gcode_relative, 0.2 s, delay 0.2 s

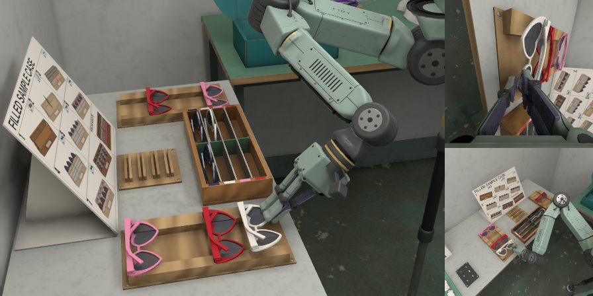R 568 334 37, 73 18 -66, 64 17 75, 10. Base. Camera 583 1171 693, 8 -85 -52, -100 -7 -3

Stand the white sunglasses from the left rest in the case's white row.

G91 G1 X-1.3 Y-1.9 Z26.5 A-0.1 B0.6 C-0.1 S0.0
